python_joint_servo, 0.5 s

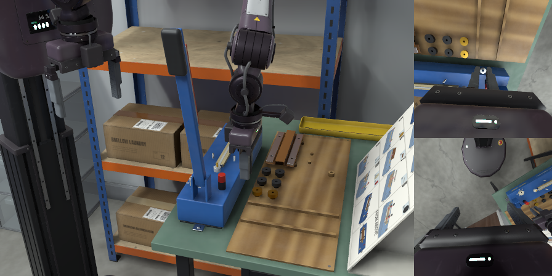R joints 151 12 -119 139 -37 31 -144, 267 -33 325, 0 0 -100, 0 100 0, 110. L joints 89 54 -118 109 -63 -10 -10, 409 250 102, 0 0 -100, 47 -88 0, 14. Torso joints 834. Base. Camera 1037 -448 676, -65 60 -46, 69 72 -3
right.servo_j([2.639, 0.216, -2.077, 2.420, -0.642, 0.540, -2.521])
right.gripper.move(0.110)
left.servo_j([1.558, 0.949, -2.055, 1.899, -1.096, -0.167, -0.166])
left.gripper.move(0.014)
torso.move(0.834)
base.move(0.000, 0.000, 0.000)

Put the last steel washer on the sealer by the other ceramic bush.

right.servo_j([2.637, 0.217, -2.082, 2.417, -0.643, 0.539, -2.528])
left.servo_j([1.517, 1.150, -2.092, 2.194, -1.103, -0.341, -0.110])
left.gripper.move(0.011)
